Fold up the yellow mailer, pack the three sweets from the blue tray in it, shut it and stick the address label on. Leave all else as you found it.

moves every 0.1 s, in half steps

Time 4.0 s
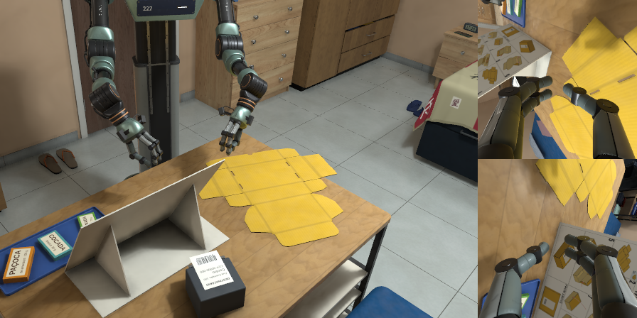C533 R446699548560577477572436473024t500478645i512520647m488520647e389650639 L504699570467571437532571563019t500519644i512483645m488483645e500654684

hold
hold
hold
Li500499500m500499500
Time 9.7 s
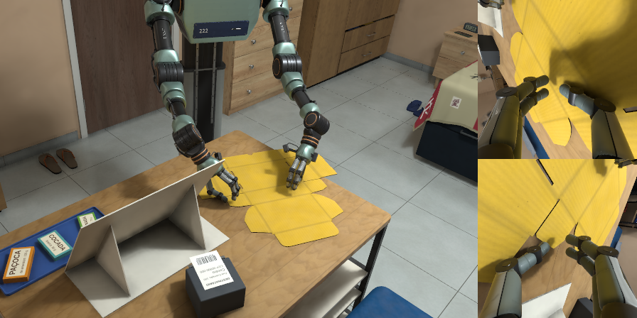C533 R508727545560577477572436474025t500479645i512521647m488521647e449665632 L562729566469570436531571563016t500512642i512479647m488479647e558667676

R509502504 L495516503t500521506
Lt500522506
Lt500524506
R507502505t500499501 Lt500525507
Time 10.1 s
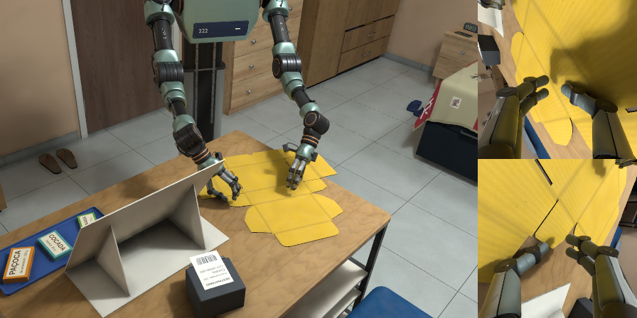C533 R508727545560577477572436474026t500478645i512521647m488521647e449665632 L562728566469570436531571563018t500514642i512479647m488479647e558667676

R510494506 Lt500526507
R511484507t500500501 Lt500527506
R513476507502500496500 Lt500527506
R517474506502500495500t500504499 Lt500528505
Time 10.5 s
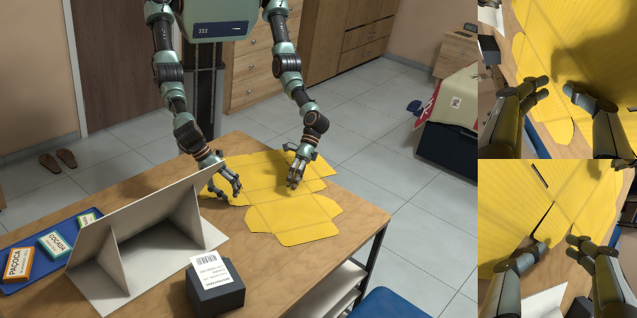C533 R509724545560577477572436474030t500474647i512521647m488521647e449666633 L562728565469570436531571563021t500517644i512479647m488479647e558667676

R521472509501500493500t500505499 Lt500529505
R527470512500500491500t500506499 L498526508503500501500t500530505
R537470516499500489500t500508498
R546476520499500487500t500508498 Lt500529505
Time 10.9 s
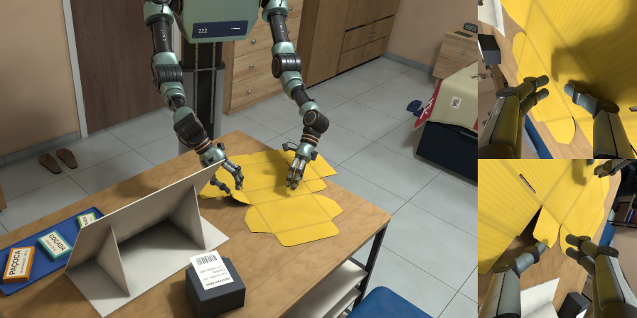C533 R511717546563574475569432475029t500474646i512521647m488521647e449669635 L562727565470570436532571563023t500519644i512479647m488479647e558666676

R559486524t500508498 Lt500529504
R565498525t500504500
R568510523t500497503
R564518524t500491505
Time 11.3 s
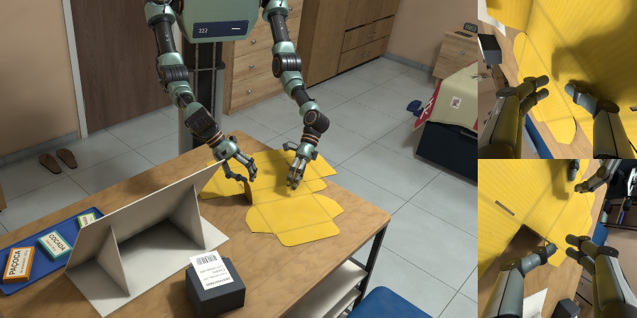C533 R523713551566571475566429476012t500491640i512521647m488521647e454670638 L562727565469570435531571562024t500520645i512479647m488479647e558666676

R556530521t500486506
R549542518t500482507 Lt500528503
R536544512t500486504
R523546508t500491502 L497528511
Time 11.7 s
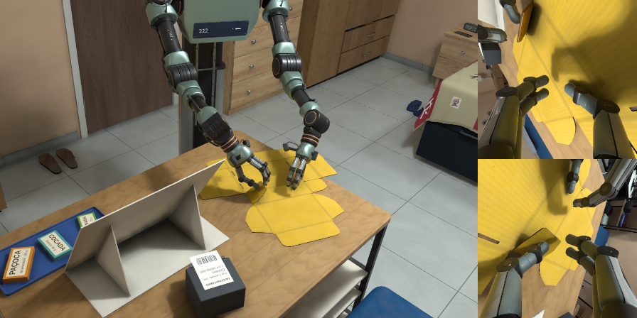C533 R533719555566571476566429475025t500478646i512521647m488521647e460669640 L562727565469570436531571563024t500520644i512479647m488479647e558666676

R506546503 L497512511
R497542499t500497500 L505496513
R494532501 L538488527504502500500
L577486539506500499500t500519502
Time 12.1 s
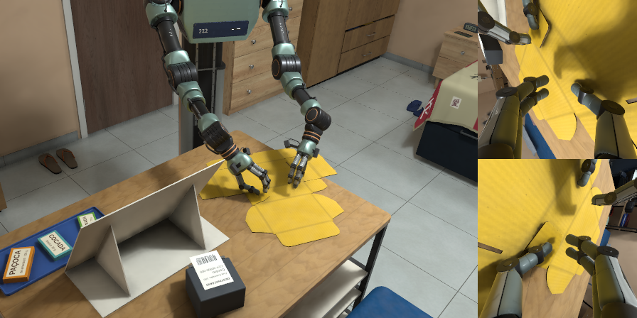C533 R533726555567570475566429475019t500484643i512521647m488521647e461668639 L565724567469571437532570563036t500532647i512479647m488479647e559669678

R501516502t500486504 L602494543508500498500t500512501
Rt500484505 L607502543508500498500t500504501
Rt500482505 L607506543509500495500t500499500
Rt500481505 L599506541509500495500t500496500
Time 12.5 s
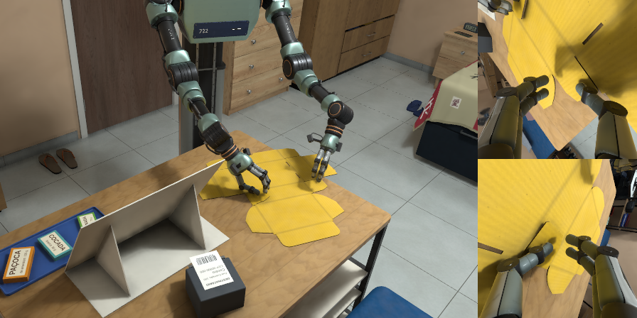C533 R533727555566571475566429475019t500485643i512521647m488521647e461668639 L587723576471575441533566567041t500538648i512479647m488479647e571667681

Rt500479505 L563504526t500494500
Rt500478505 L523500508t500489499
Rt500478505 Lt500488498
Rt500477506 L499498498t500490498
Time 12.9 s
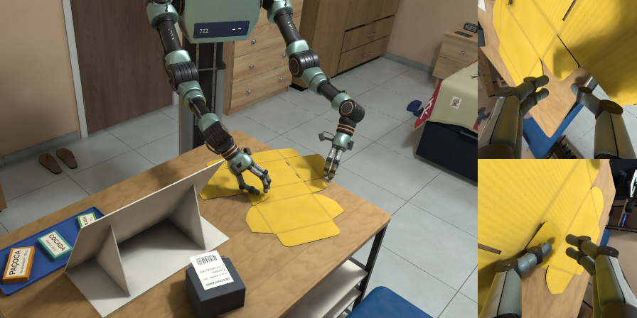C533 R534726555567570475566429475021t500482643i512521647m488521647e461668639 L595724579472576442534564569032t500528647i512479647m488479647e575665682

Rt500477506
Rt500476506
Rt500476505 L499502498
L500504496
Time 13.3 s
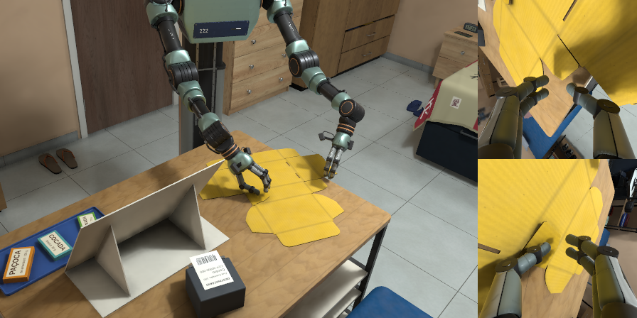C533 R534726554567570475566429475022t500481644i512521647m488521647e461667638 L595723579472577442534564569027t500523646i512479647m488479647e575665682

hold
Rt500476505
hold
L499500498
L499508498
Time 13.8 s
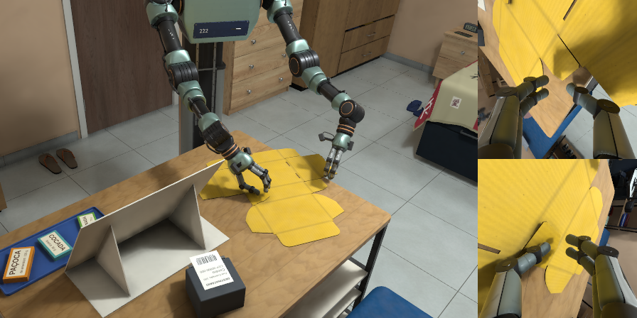C533 R534726554567570475566429475023t500481644i512521647m488521647e461667638 L595724579472577442534564569026t500523646i512479647m488479647e575664681

Rt500476505 L497522499
L494526497
Rt500475505 L487516493
Rt500475504 L479506491
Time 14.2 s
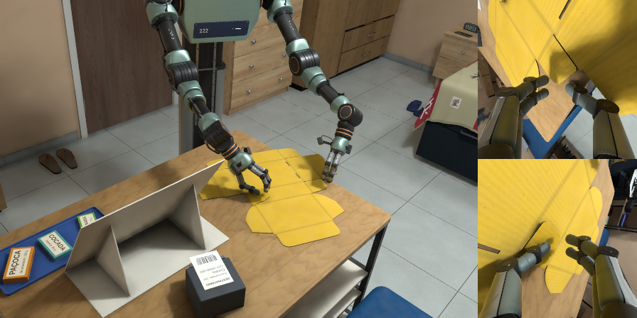C533 R534726554567570475566429475023t500480644i512521647m488521647e461667638 L594727578472576442534564569025t500521645i512479647m488479647e575663680

L476504490
L482504492t500502500
hold
Lt500501500
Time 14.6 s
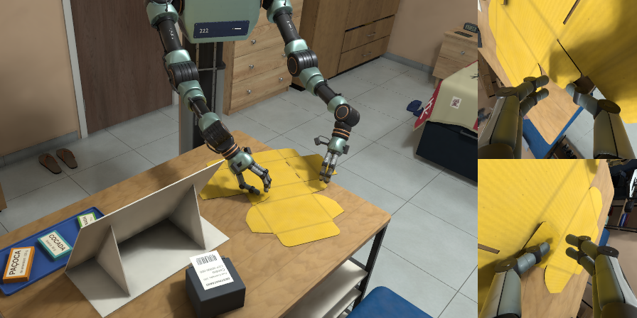C533 R534725554567570475566429476024t500480644i512521647m488521647e461667638 L592727577473577442534564569026t500522645i512479647m488479647e573664680

hold
Lt500501501
Rt500476504 L489500497
L486492496
L485484497
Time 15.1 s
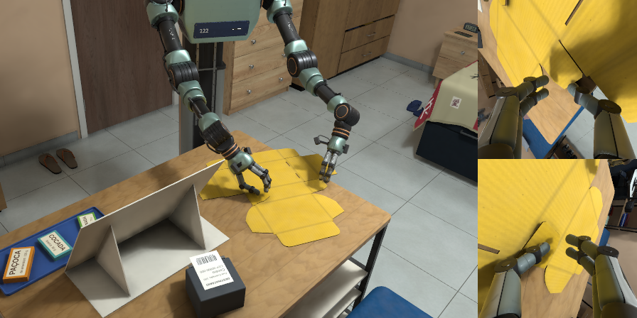C533 R534725554567570475566429475024t500480644i512521647m488521647e461667638 L592726577473577442535564569029t500526646i512479647m488479647e573664680

L484478495499500503500t500498500
L483474494496500505500t500496499
L477472492494500506500t500494499
L472472491492500507500
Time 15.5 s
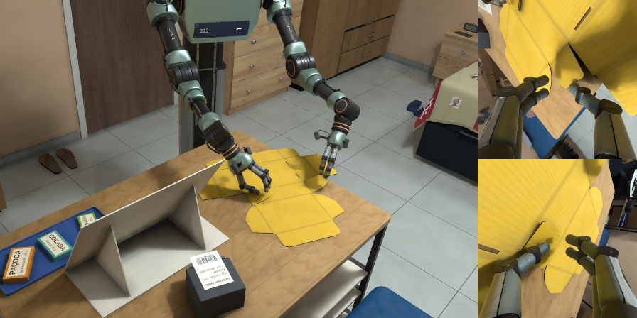C533 R534725554566570475566429476024t500480644i512521647m488521647e461667638 L591721577472575441534566567031t500527647i512479647m488479647e572667682

L464474488492500509500t500492499
Rt500477505 L456478483492500509500t500491498
L446486478t500492498
L440498474
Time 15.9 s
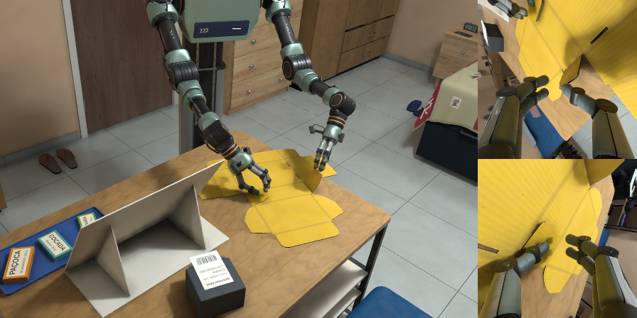C533 R534725554566570474566429476024t500479645i512521647m488521647e461667638 L583713574470571437532570564016t500512642i512479647m488479647e569670684

Rt500478504 L440506474t500503502
Rt500478504 L444510474499500503500t500507503
L448506477t500506502
L455518482
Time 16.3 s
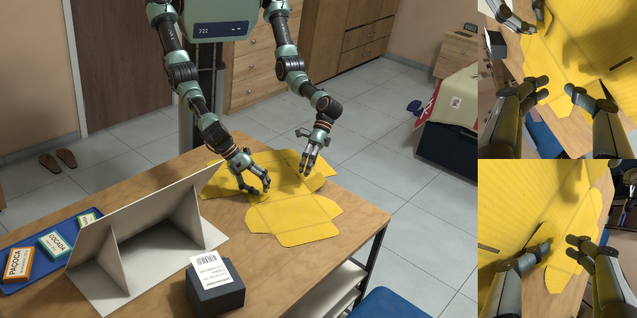C533 R533726554567570475566429475023t500480644i512521647m488521647e461667638 L571716569469571437531571563024t500520645i512479647m488479647e562671681

L463530484
L474538487
L487542493
R499508507
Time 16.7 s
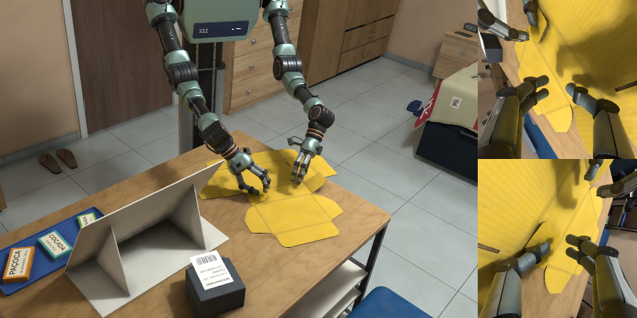C533 R533725554567570475566429475023t500480645i512521647m488521647e461667638 L566724568469571437531571564026t500522646i512479647m488479647e559669679

R499478507t500477504 L504492500
R484454504 L519462510
R456448495 L538452527
R429452501t500498500 L540456546500504500500
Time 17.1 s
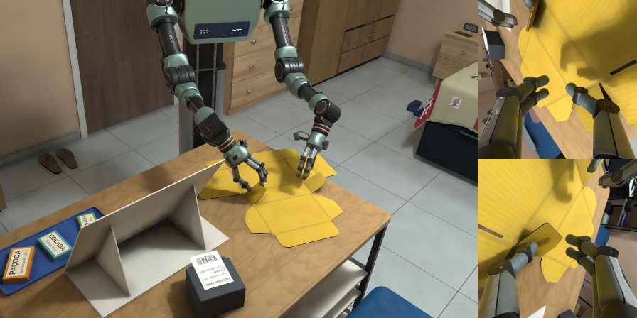C533 R528717553566571475566430475045t500459648i512521647m488521647e458671641 L572717570469571437531571564026t500522646i512479647m488479647e561672682

R411470525t500513499 L519474565500510500500
R402488551t500518498 L492490580500516500500
R402502571501498502500t500516498 L464502594498520501500
R406510585502498503500t500509498 L441512602498522501500
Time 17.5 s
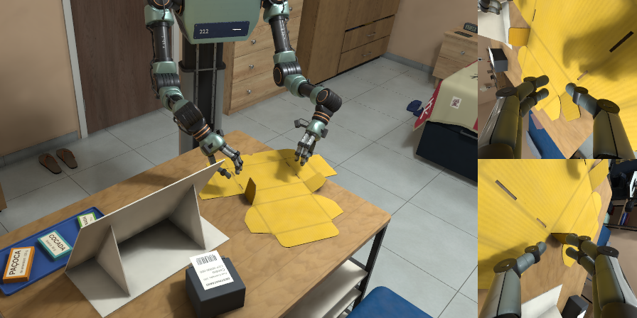C533 R510715563566571476567430475029t500474647i512521647m488521647e443683651 L570715586462571440538571560026t500522646i512479647m488479647e562682695

R412518593501500506500 L425520602500524500500
R417522597502500508500 L414524599500526500500
R420524598504500507500 L410526597501526502500
R428522591504500507500 L418524590501524502500
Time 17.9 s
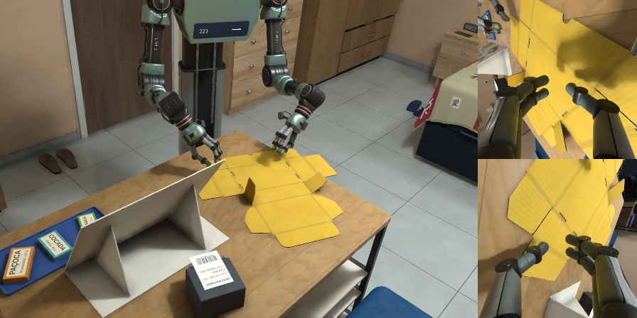C533 R490720586561576477571434474026t500478646i512521647m488521647e426692669 L550720610451571449549571551026t500522646i512479647m488479647e552691712

R453514559503498505500 L447514557501516502500
R484504521 L481504520
hold
hold
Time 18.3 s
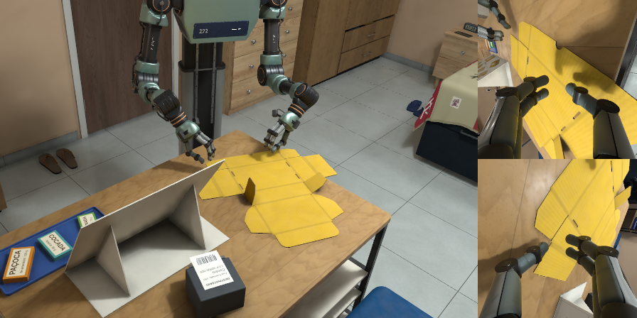C533 R486722590560577478572436474026t500478646i512521647m488521647e419693675 L546722615449571451551571549026t500522646i512479647m488479647e547693717

hold
hold
L498496505
R499498503 L498496505
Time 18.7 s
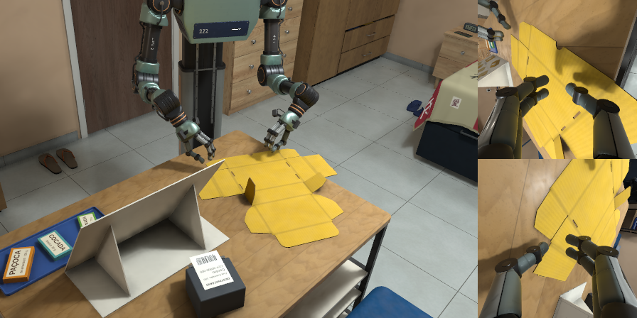C533 R486721591560577478572436474026t500478646i512521647m488521647e419693675 L546722615449571451551571549026t500522646i512479647m488479647e547693717

R499498503 L498498505
hold
hold
hold
R545494477499502498500 L544492480501488497500
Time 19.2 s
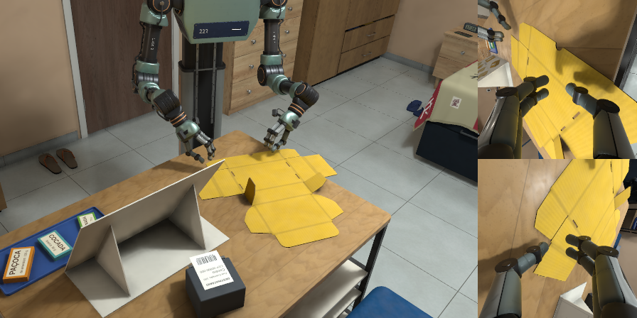C533 R486721591560577478572436474026t500478646i512521647m488521647e419693675 L546722616449571451551571549026t500522646i512479647m488479647e547693717

R590492452499502494500 L586484456501478497500
R613490443499500494500 L606482447502474499500
R611490444497500495500 L606486447503474498500
R603490446497500495500 L598486447503476498500
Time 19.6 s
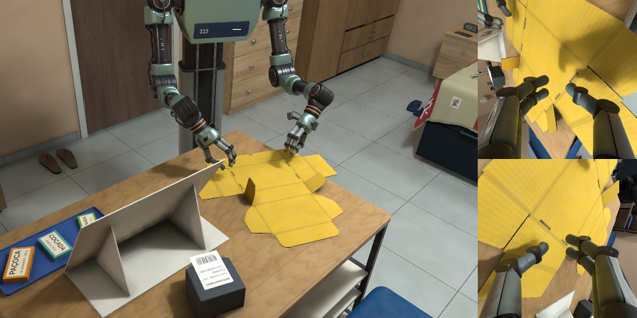C533 R507720579563574477569433474026t500478646i512521647m488521647e441691666 L566719605459572445542569559026t500522646i512479647m488479647e560689710

R598492447497500495500 L592486443502478496500
R590498447 L577496438502484496500
R586502445498502497500 L570504428502488496500
R576506448 L561510429504490495500
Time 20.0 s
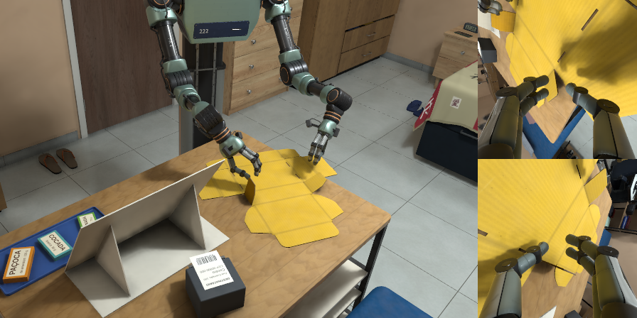C533 R528720566566572476567430475026t500478646i512521647m488521647e457681653 L585718590467574442536567565026t500522646i512479647m488479647e570679696

R568508454 L551510436504492495500
R555514464497500499500 L536514450
R531530478 L513528470502498499500
R511540491 L492528482502498499500
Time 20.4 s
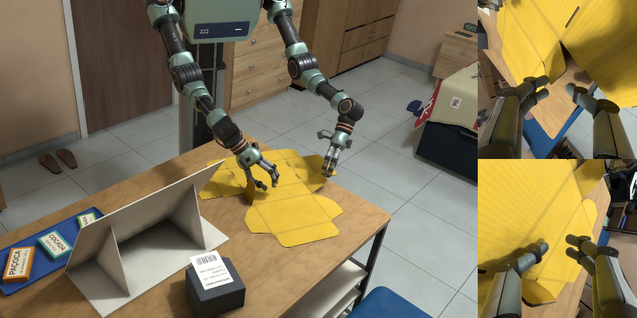C533 R541724558566571476567430476026t500478646i512521647m488521647e464669642 L593723578470576443534565568026t500522646i512479647m488479647e574667683

R499542498499502498500 L478516489501498497500
R495532503 L470500492497498499500
Rt500494502 L465492490494500501500
R498518504t500489504 L463484487493500504500
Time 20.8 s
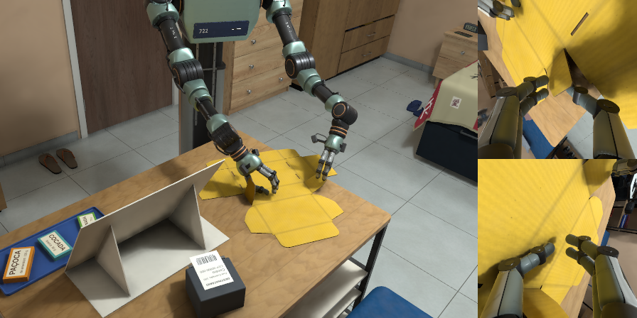C533 R541729557567570475566429476016t500487642i512521647m488521647e465665639 L588724576471576441534565568026t500522646i512479647m488479647e571667681

Rt500486505 L465472487490500506500
Rt500483506 L465468487491500505500
Rt500481506 L463468484495500503500
Rt500479506 L460474481
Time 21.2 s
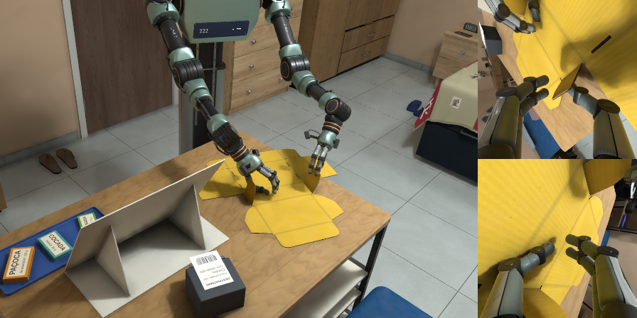C533 R541729557566570475566429476016t500487642i512521647m488521647e465664638 L580718573469571437531571563027t500523646i512479647m488479647e567671683

Rt500478506 L454484480
Rt500476506 L451494479t500499499
Rt500475506 L452504481
Rt500474506 L458516482
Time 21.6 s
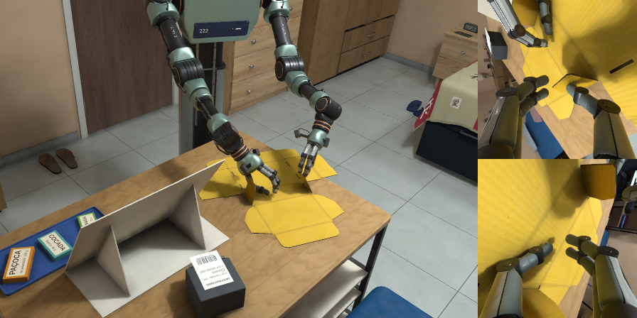C533 R542728557566570474566429476019t500484643i512521647m488521647e466664638 L570716569469571436531571563026t500523645i512479647m488479647e561671681

Rt500474506 L462528482t500499500
Rt500473506 L474536487
Rt500473506 L490540494
R492512507t500472505 L508516502
